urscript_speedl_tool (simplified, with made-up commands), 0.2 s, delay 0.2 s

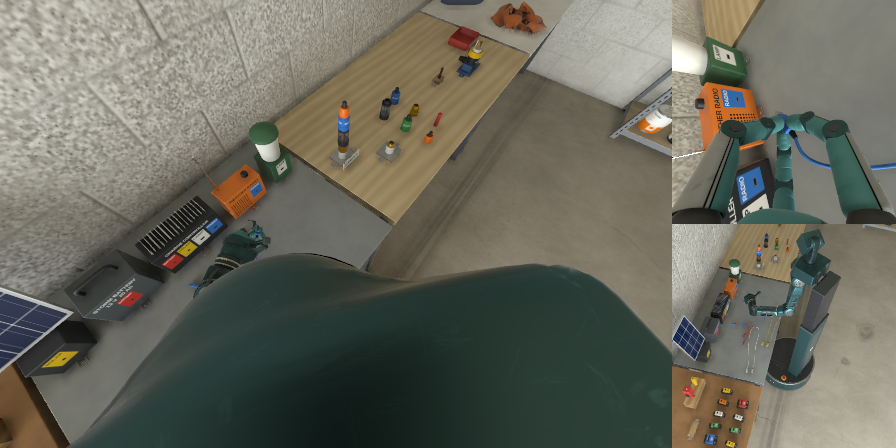R -242 704 311, 15 68 72, -15 73 -66, 5, tips 0 -9 150, 11 6 150, -9 5 151. Base. Head -25 64. Camera 786, 0 90 44, 100 0 0

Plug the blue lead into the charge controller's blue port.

speedl(in_tool([-0.004, 0.070, -0.075, -0.03, -0.11, -0.11]), a=5)
rq_move(232)
set_thumb([0.000, 0.000, 0.000])
set_index([0.000, 0.000, 0.000])
set_middle([0.000, 0.000, 0.000])
set_base([0.071, -0.001, -0.13])
set_head([0.00, 0.00])
